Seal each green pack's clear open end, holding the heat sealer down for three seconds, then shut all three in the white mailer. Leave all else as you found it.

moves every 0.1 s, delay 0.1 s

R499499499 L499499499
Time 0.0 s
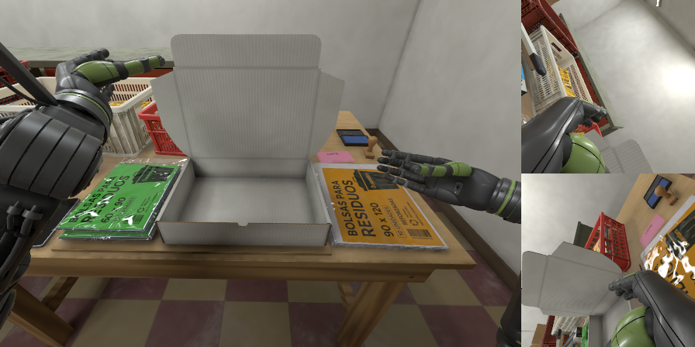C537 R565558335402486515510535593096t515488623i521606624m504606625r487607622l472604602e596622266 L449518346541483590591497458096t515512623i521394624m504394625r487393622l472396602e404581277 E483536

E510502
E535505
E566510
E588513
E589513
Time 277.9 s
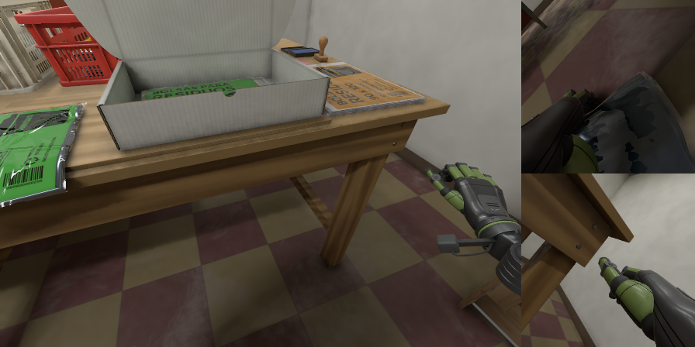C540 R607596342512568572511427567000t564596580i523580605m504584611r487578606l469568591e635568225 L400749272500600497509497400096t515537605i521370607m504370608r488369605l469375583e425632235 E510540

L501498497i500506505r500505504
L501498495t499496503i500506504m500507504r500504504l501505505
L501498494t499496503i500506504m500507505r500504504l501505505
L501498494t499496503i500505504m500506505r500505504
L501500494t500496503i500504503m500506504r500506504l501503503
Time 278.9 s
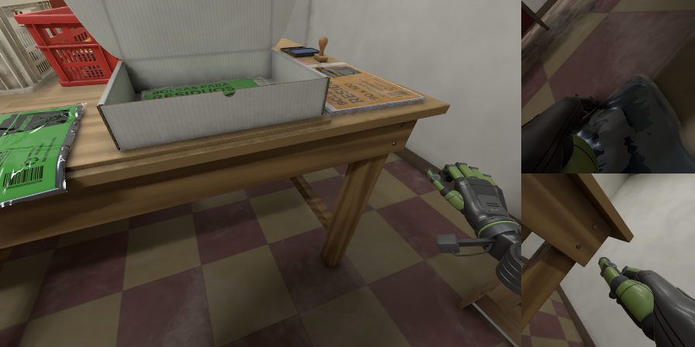C540 R607596342512568572511427567000t564596580i523580605m504584611r487578606l469568591e635568225 L400747269500600498509498400096t516526615i521384619m504379617r488383616l472389597e425631228 E510540

L502503491t500497503i500508505m500508504r499507504l500504503
L502503490t500495503i500510505m500508504r499508504l500508505
L502503489t499495503i500511505m500503501r500508503
L502504489t499494503i500511504r500508502
L502504489t499495503m500501499r500508502
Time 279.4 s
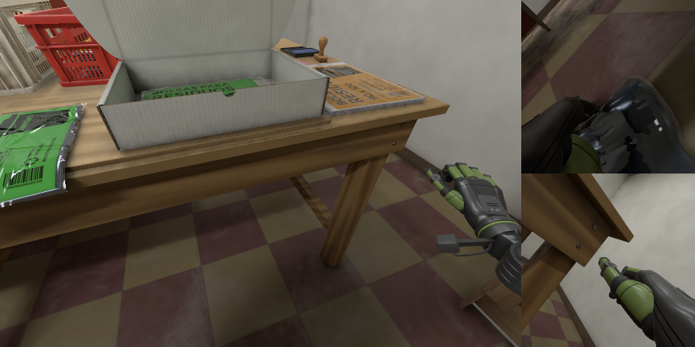C540 R606597342512568572511427567000t564596580i523580605m504584611r487578606l469568591e635568225 L400746267500600499509499400096t516523617i521389622m504383620r487389620l472396603e425631226 E510540

L502504489t499495503i500509503r500506502l500501501
L502504488t500493504i500507503
L502504488t500492504l500498499
L502503488t500491504
L502503488t500490504i500507503r501500500
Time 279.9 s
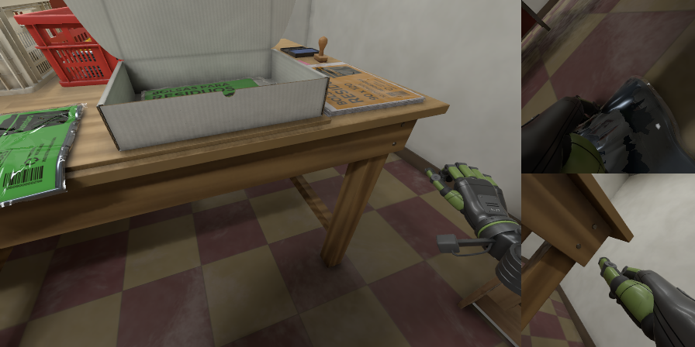C540 R606597342512568572511427567000t564596580i523580605m504584611r487578606l469568591e635568225 L400746265500600498509498400096t515518621i521391623m504383619r487391621l472395602e425630224 E510540

L502503489t500491503i500503501r500499500
L502503490
L502503490t500493502
L502503489r500501500
L502502489t500496501
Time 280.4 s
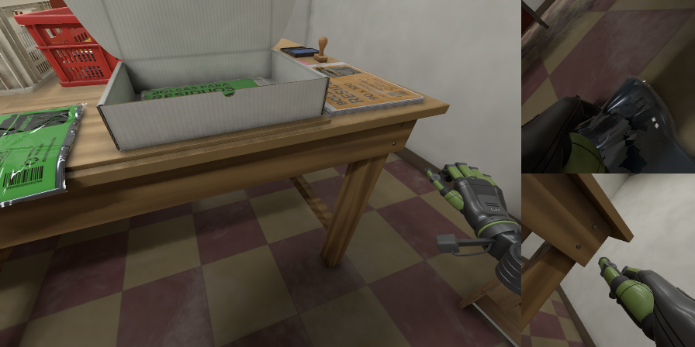C540 R606596342512568572511427567000t564596580i523580605m504584611r487578606l469568591e635568225 L400745262500600497509497400096t515512623i521392623m504383619r487390620l472394601e425630221 E510540

L502502490t500498501
L502502491
L502502491500499500500
L502502491t501497501
L502502491t501497501
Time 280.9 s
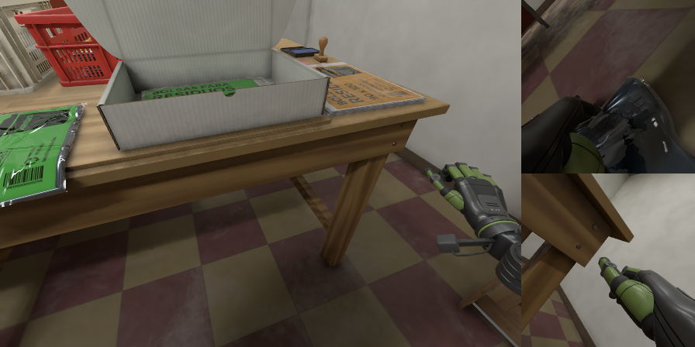C540 R606596342512568572511427567000t564596580i523580605m504584611r487578606l469568591e635568225 L401745259500600497509497400096t514511623i521393624m504383619r488390620l472394601e426629219 E510540

L502502492
hold
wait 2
Lt501499500i500503501l500502501
Lt501494502i500505502m500502501r500502500
Lt501489503i500507503m500503501r500502501
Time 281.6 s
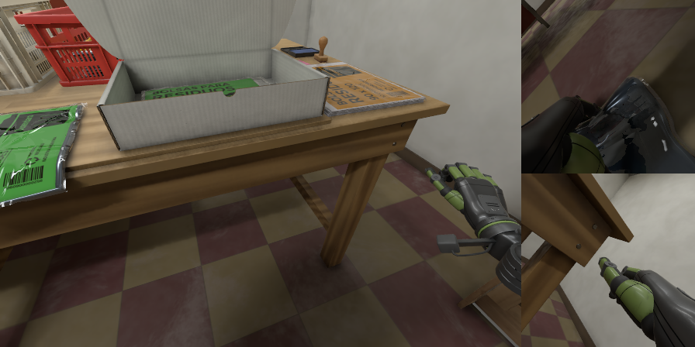C540 R607596342512568572511427567000t564596580i523580605m504584611r487578606l469568591e635568225 L401745258500600497509497400096t514511623i520393624m504383619r488390620l472394601e426629218 E510540

Ll500499500
Lt501488503i500509503m500504502
Lr500502501
Lt502489502l500503502
Lm500502501r500502501
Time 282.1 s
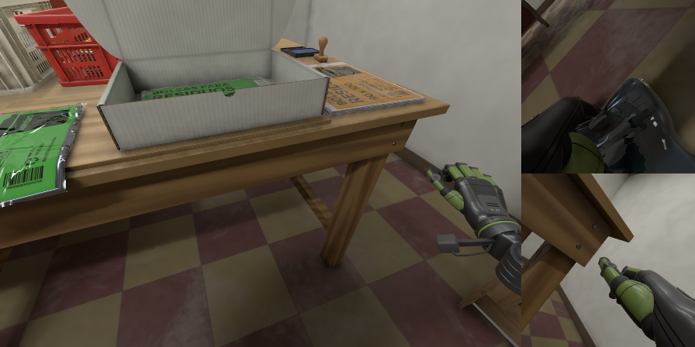C540 R606597342512568572511427567000t564596580i523580605m504584611r487578606l469568591e635568225 L401745257500600497510497400096t513507624i520397625m504388621r488391621l472394601e426629218 E510540

Lr500502501
Lt502489502i500508502r500502501
Lm500501501
Lm500501501r500502500
Lt502487502i500509502m500502501
L502502497t503481503i500512502m500504501r500502500
L502502496t503481502i500512502r500502501
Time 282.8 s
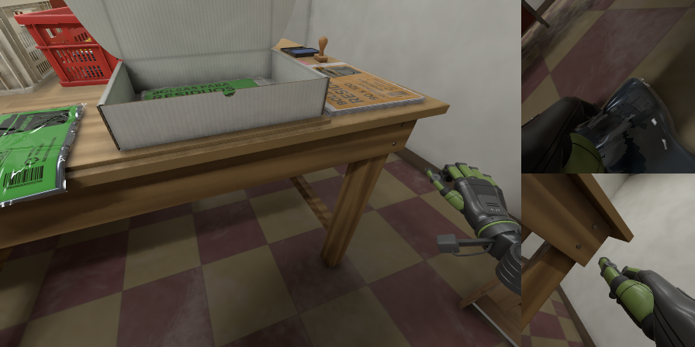C540 R606596342512568572511427567000t564596580i523580605m504584611r487578606l469568591e635568225 L401745258500600497509497400095t512504625i521399626m504390623r488394622l472395602e426629218 E510540

L501502496t503483502i500511502m500503501r500503501
L502502495t502486501
L502501495i500508501r500501500
L502501496t503487499i500509500m500503501
L501502496i500508500
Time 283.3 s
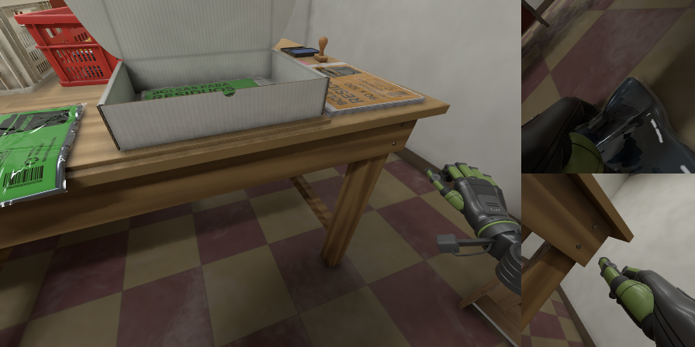C540 R606596342512568572511427567000t564596580i523580605m504584611r487578606l469568591e635568225 L401744256500600497509497400078t513493627i520406627m504395624r488397622l472395602e426628216 E510540

L501502496t503489499i500507500m500503501
L502501497t502488499i500509500m500504502
L502501496t502487499i500510500m500505501
L502502497t502487498i500509499m500505500r500501500
L502502497t502487498i500508499m500506500
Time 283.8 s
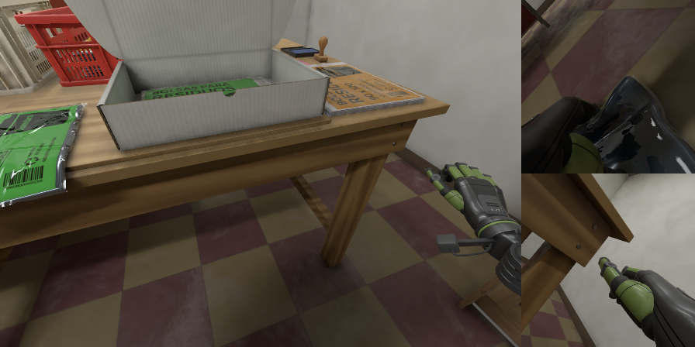C540 R607596342512568572511427567000t564596580i523580605m504584611r487578606l469568591e635568225 L401744255500600497509497400067t514488626i520414626m504399626r488397622l472395602e427628215 E510540

L502502497t502485497i500509499m500508500
L502502497t502483497i500511499m500511500
L502502497t502483497i500512499m500512500
L502502496t502483496i500512498m500511499
L502501496t502483496i501511498m500509499
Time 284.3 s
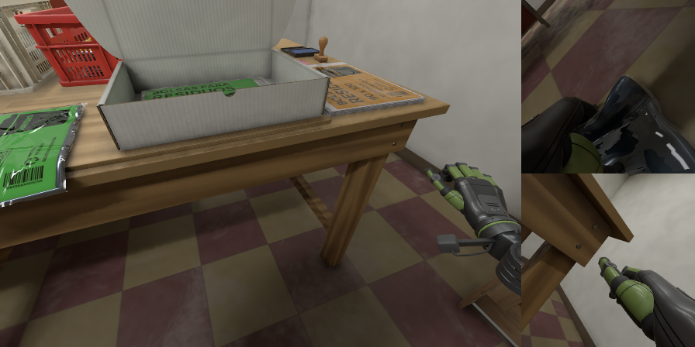C540 R607596342512568572511427567000t564596580i523580605m504584611r487578606l469568591e635568225 L401744253500600497509497400049t515480624i520423625m504409625r488397622l473395602e427628215 E510540

L502501497t502483496i501511498m500508499
L502502498
L501502496t501488497i500509499m500506500
L501501496t501489497i500508499
L502502496i500508499m500505500
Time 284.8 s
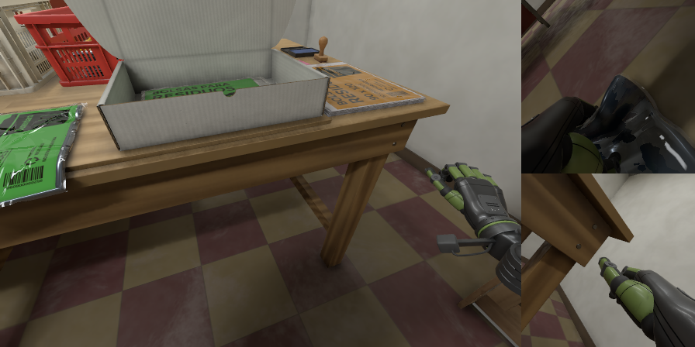C540 R607596342512568572511427567000t564596580i523580605m504584611r487578606l469568591e635568225 L402745252500600497509497400028t516468622i521431624m504419624r488397622l473395602e427628214 E510540

L502502496t501490498i500508499
L502502496i500508499m500504500
L502502495t501491498i500508499
L502502495t501491497i500509498m500504499
L502502495t501491497m500504499
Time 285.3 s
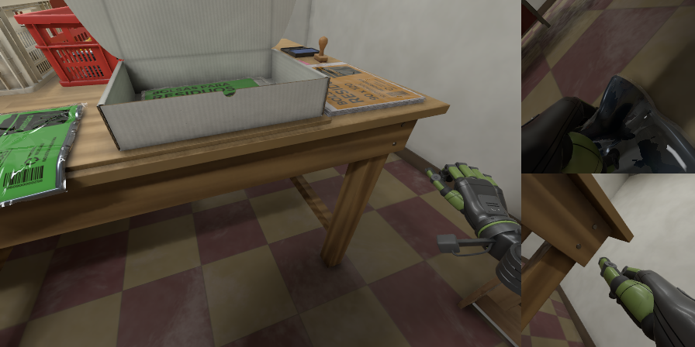C540 R607596342512568572511427567000t564596580i523580605m504584611r487578606l469568591e635568225 L402745251500600498509498400020t516464622i521434625m504423625r488397622l473395602e428628214 E510540

L501502495i499509498m500504499
hold
L501502497
Lt501492497i500507498
hold
Lm500503500
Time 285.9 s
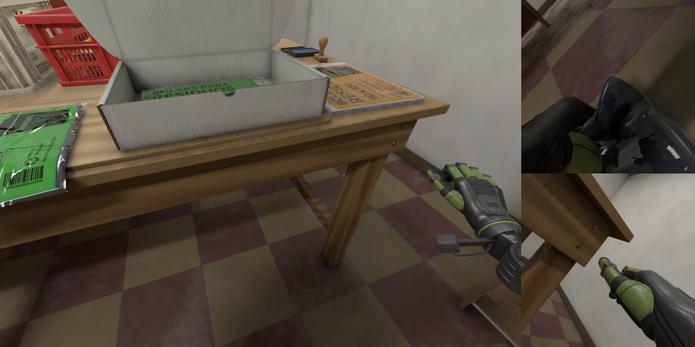C540 R607596342512568572511427567000t564596580i523580605m504584611r487578606l469568591e635568225 L402745250500600498509498400014t516461621i520438624m504425625r488397622l473395602e428628214 E510540

Lt501493498
hold
Lt501493498
Li500507498m500503499
Lt501492497
Lm500504499
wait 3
L501500498
L501497498
L501494498
L500490499
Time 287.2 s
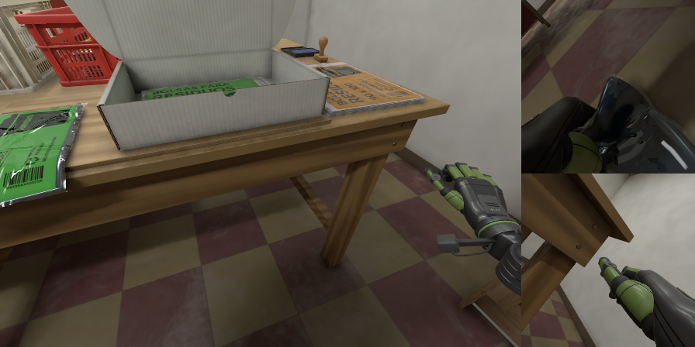C540 R607596342512568572511427567000t564596580i523580605m504584611r487578606l469568591e635568225 L402744249500600497509497400012t516460621i520439624m504427624r488397622l473396602e428628213 E510540

L498484500501500500500
L496478502503500500500
L495474503504500500500
L494470504505500500500
L493468504506500501500i500505499
